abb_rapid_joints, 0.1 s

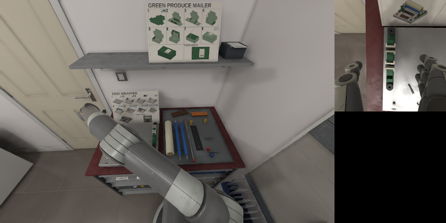R joints -70 59 -20 55 -11 66 123, 484 655 121, 26 8 -96, 11 -99 -5, 152, tips 0 -89 176, 30 87 178, 0 86 178, -30 87 178. Torso joints 763. Base. Camera 22 166 816, 72 7 -69, 10 -99 0
MoveAbsJ [-70.0,58.7,-19.8,55.4,-10.5,65.9,123.5], vmax, fine, tool0;
g_MoveTo 152.2;
Set_thumb [0.0,-89.3,176.3];
Set_index [30.3,86.7,178.5];
Set_middle [0.0,86.2,178.1];
Set_ring [-30.3,86.7,178.2];
Set_torso [762.8];
Set_base [0.0,0.0,0.0];

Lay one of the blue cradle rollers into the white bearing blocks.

MoveAbsJ [-70.0,56.4,-20.0,58.2,-10.5,65.3,122.9], vmax, fine, tool0;
g_MoveTo 131.8;
Set_thumb [0.0,-78.6,176.2];
Set_index [30.3,75.5,178.2];
Set_middle [0.0,74.4,178.1];
Set_ring [-30.3,74.6,178.2];
